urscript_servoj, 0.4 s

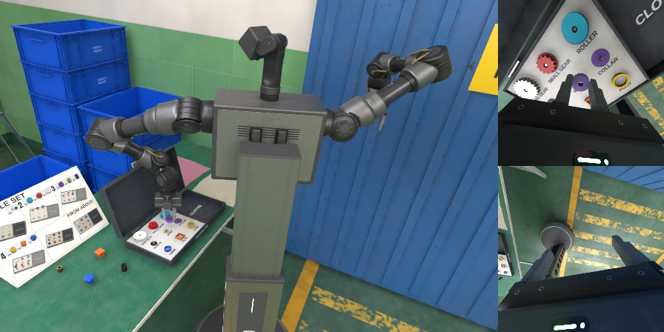R joints -11 126 12 120 -69 29 133, 374 -492 1300, 0 0 -100, -1 -100 0, 110. L joints 37 69 -103 130 -40 -51 -46, 170 368 890, 0 0 -100, 9 -100 0, 30. Torso joints 933. Base. Camera -997 122 1845, 87 -6 -50, -3 -100 8
servoj([-0.2001, 2.1931, 0.2078, 2.0939, -1.2075, 0.5042, 2.3252]) # right
rq_move(0) # right
servoj([0.6468, 1.2022, -1.8054, 2.2683, -0.7060, -0.8858, -0.8051]) # left
rq_move(185) # left
set_torso([0.933])
set_base([0.000, 0.000, 0.0000])

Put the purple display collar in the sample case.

servoj([-0.1935, 2.1913, 0.2069, 2.1001, -1.2097, 0.5042, 2.3284]) # right
servoj([0.7392, 1.0562, -1.7846, 2.2070, -0.9157, -0.8481, -0.5520]) # left
rq_move(255) # left
set_base([0.000, 0.000, 0.0001])
